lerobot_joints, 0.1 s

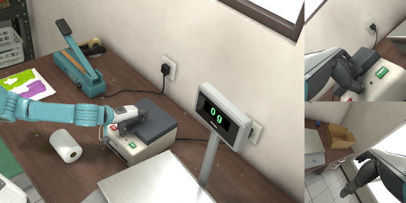R joints 121 13 -83 103 79 -97 89, 450 11 428, 0 0 -100, 100 0 0, 96, tips 15 -12 123, 21 106 124, 4 106 125. L joints -11 27 26 111 -17 -62 57, 375 612 101, 21 38 -90, -44 -79 -44, 31, tips 16 -15 108, 16 -78 108, 6 -43 74. Torso joints 313. Camera 771 -192 1016, -30 69 -66, 89 46 8
{"right_j1.pos": 121.4, "right_j2.pos": 12.9, "right_j3.pos": -82.7, "right_j4.pos": 103.2, "right_j5.pos": 79.0, "right_j6.pos": -97.0, "right_j7.pos": 88.8, "right_grip.pos": 100, "right_thumb_x.pos": 15.0, "right_thumb_y.pos": -12.0, "right_thumb_z.pos": 123.1, "right_index_x.pos": 21.2, "right_index_y.pos": 105.6, "right_index_z.pos": 124.3, "right_middle_x.pos": 4.0, "right_middle_y.pos": 106.3, "right_middle_z.pos": 125.3, "left_j1.pos": -11.1, "left_j2.pos": 27.3, "left_j3.pos": 26.1, "left_j4.pos": 110.6, "left_j5.pos": -16.8, "left_j6.pos": -61.8, "left_j7.pos": 56.7, "left_grip.pos": 32, "left_thumb_x.pos": 15.9, "left_thumb_y.pos": -14.8, "left_thumb_z.pos": 107.6, "left_index_x.pos": 15.9, "left_index_y.pos": -78.2, "left_index_z.pos": 107.7, "left_middle_x.pos": 6.1, "left_middle_y.pos": -43.5, "left_middle_z.pos": 74.1, "t1.pos": 312.7}

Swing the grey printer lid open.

{"right_j1.pos": 121.4, "right_j2.pos": 12.9, "right_j3.pos": -82.7, "right_j4.pos": 103.2, "right_j5.pos": 79.0, "right_j6.pos": -97.0, "right_j7.pos": 88.8, "right_grip.pos": 100, "right_thumb_x.pos": 15.0, "right_thumb_y.pos": -12.0, "right_thumb_z.pos": 123.1, "right_index_x.pos": 21.2, "right_index_y.pos": 105.6, "right_index_z.pos": 124.3, "right_middle_x.pos": 4.0, "right_middle_y.pos": 106.3, "right_middle_z.pos": 125.3, "left_j1.pos": -11.2, "left_j2.pos": 24.3, "left_j3.pos": 25.6, "left_j4.pos": 110.3, "left_j5.pos": -26.2, "left_j6.pos": -57.2, "left_j7.pos": 60.3, "left_grip.pos": 32, "left_thumb_x.pos": 15.7, "left_thumb_y.pos": -15.3, "left_thumb_z.pos": 107.5, "left_index_x.pos": 15.5, "left_index_y.pos": -78.5, "left_index_z.pos": 107.8, "left_middle_x.pos": 6.2, "left_middle_y.pos": -43.5, "left_middle_z.pos": 74.2, "t1.pos": 312.7}
